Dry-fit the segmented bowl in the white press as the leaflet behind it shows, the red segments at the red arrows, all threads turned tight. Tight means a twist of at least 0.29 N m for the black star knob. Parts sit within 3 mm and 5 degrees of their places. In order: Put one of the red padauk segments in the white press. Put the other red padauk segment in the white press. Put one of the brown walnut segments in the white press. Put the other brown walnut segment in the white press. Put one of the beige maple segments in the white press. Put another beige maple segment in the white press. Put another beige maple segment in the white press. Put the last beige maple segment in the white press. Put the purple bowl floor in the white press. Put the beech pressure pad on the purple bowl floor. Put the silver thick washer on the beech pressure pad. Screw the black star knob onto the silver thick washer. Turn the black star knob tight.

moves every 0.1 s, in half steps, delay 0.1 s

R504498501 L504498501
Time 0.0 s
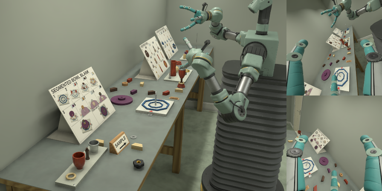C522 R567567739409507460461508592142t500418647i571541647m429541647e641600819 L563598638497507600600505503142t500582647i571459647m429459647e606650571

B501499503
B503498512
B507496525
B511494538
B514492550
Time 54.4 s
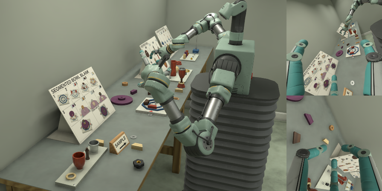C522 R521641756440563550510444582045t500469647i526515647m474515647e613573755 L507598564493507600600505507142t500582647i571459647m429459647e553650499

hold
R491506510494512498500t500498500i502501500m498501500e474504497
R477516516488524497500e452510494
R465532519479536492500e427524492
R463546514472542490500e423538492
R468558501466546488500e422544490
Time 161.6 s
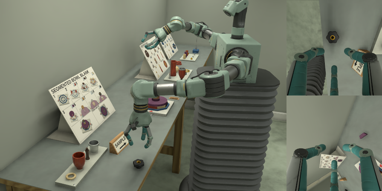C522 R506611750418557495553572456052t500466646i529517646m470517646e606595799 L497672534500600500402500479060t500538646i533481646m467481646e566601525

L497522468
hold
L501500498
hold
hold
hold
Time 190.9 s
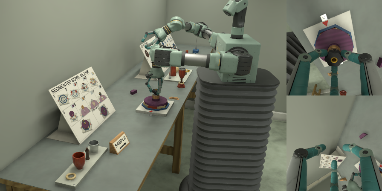C522 R506611751418557495554572456052t500466646i529517646m470517646e606594799 L521667686500600500410500544041t500528646i525486646m474485646e527596616

L503496497502642501500
L503496497500642500500
L503496497500642500500
L503496497500642500500
L504496495500642500500
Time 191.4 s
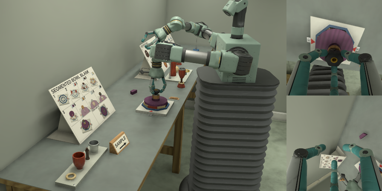C522 R506611751418557495553572456052t500466646i529517646m470517646e606594799 L521668686500600500482500598041t500528646i525486646m474485646e528590617

L504496495500642500500e503488505
L504496495499642502500
L502496494500642500500
L501496496500642500500
L501496496500642500500
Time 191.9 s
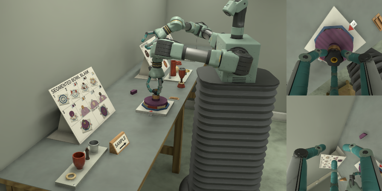C522 R507611751418557495554572456052t500466646i529517646m470517646e606595799 L522668686500600500575500566041t500528646i525486646m475485646e528587618

L501496496500642500500
L501496496500642500500
L499496496500636500500
L499496496502622501500
L499496496502592501500t500493498i489505496m510504497
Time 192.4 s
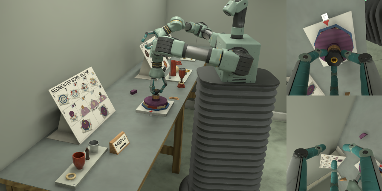C522 R507611751418557495553572456052t500466646i529517646m470517646e606595799 L522668686500600500596500472041t500528646i525486646m475485646e529584619

Lt500499500i500500501m501500500
L499496496499514502500t500502500i501499500m499499500
L501496496499490502500t500503500i502499500m498499500
L501498498500470500500t500503499i502498499m497498499
L502498499500454500500m497499500
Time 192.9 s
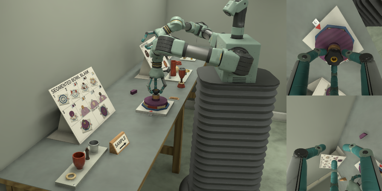C522 R506611751418557495554572456052t500466646i529517646m470517646e606595799 L521667685500600500590500457048t500532646i528485647m473484646e529583619

L502498499500428500500t500502500i502498500m498499500
L503496497500398500500t500502501
L503496497500376500500t500502501m499499501
L503498497500364500500i501499500e495524494
L502498499500360500500t500501500m499499501
